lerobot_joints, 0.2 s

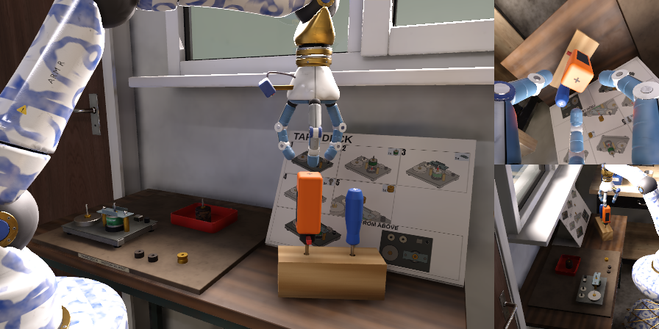R joints -4 24 -27 74 10 85 -70, 527 -125 262, -1 0 -100, 68 74 -1, 64, tips 0 -42 147, 34 20 147, -34 19 147. Torso joints 374. Base. Camera 45 -561 377, 60 77 -20, 79 -62 -1
{"j1.pos": -3.7, "j2.pos": 23.7, "j3.pos": -27.3, "j4.pos": 74.4, "j5.pos": 10.5, "j6.pos": 84.7, "j7.pos": -70.1, "grip.pos": 45, "thumb_x.pos": 0.0, "thumb_y.pos": -41.9, "thumb_z.pos": 146.6, "index_x.pos": 34.1, "index_y.pos": 19.7, "index_z.pos": 146.7, "middle_x.pos": -34.1, "middle_y.pos": 19.4, "middle_z.pos": 146.5, "t1.pos": 373.8, "forward.pos": 0.0, "left.pos": 0.0, "turn_left.pos": 0.0}

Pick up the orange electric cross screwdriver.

{"j1.pos": -3.7, "j2.pos": 23.7, "j3.pos": -27.2, "j4.pos": 74.5, "j5.pos": 10.5, "j6.pos": 84.6, "j7.pos": -70.3, "grip.pos": 47, "thumb_x.pos": 0.0, "thumb_y.pos": -40.9, "thumb_z.pos": 146.6, "index_x.pos": 35.6, "index_y.pos": 20.2, "index_z.pos": 146.8, "middle_x.pos": -35.8, "middle_y.pos": 21.0, "middle_z.pos": 146.6, "t1.pos": 373.8, "forward.pos": 0.0, "left.pos": 0.0, "turn_left.pos": 0.0}
